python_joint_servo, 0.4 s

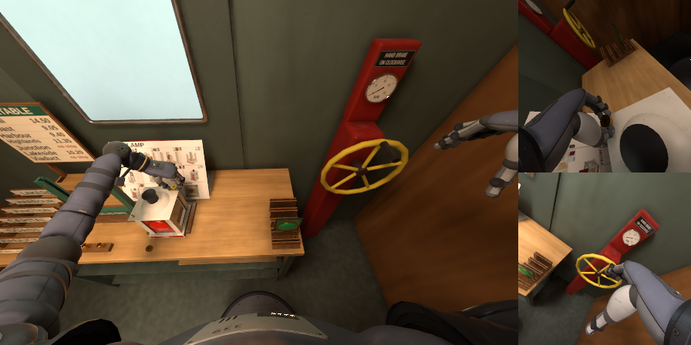R joints -20 76 70 132 93 -104 30, 329 -400 532, 0 0 -100, 100 0 0, 96, tips 15 -12 123, 21 106 124, 4 106 125, -13 107 122, -28 104 102. L joints 38 41 -25 68 83 -88 -78, 552 325 195, 0 0 -100, -13 99 0, 18, tips 17 -30 124, 24 -63 125, 6 -63 125, -10 -41 57, -22 -41 52. Torso joints 882. Base. Camera 126 -3 770, 65 -3 -76, -5 -100 0
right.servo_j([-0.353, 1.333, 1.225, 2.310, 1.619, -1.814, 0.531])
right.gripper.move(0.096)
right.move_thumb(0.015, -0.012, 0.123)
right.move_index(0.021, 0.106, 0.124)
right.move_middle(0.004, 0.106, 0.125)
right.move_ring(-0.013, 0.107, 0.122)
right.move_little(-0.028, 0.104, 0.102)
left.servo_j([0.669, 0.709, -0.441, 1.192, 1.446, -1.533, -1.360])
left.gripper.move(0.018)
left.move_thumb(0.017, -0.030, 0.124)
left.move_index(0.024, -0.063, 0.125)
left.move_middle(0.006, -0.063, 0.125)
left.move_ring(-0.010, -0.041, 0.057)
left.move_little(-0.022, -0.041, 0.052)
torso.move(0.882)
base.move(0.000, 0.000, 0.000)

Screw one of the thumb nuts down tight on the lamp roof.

right.servo_j([-0.349, 1.336, 1.231, 2.317, 1.627, -1.820, 0.539])
left.servo_j([0.827, 0.633, -0.548, 0.973, 1.448, -1.752, -1.744])
left.gripper.move(0.022)
left.move_thumb(0.017, -0.027, 0.124)
left.move_index(0.024, -0.066, 0.125)
left.move_middle(0.006, -0.066, 0.125)
left.move_ring(-0.010, -0.041, 0.058)
left.move_little(-0.021, -0.041, 0.052)
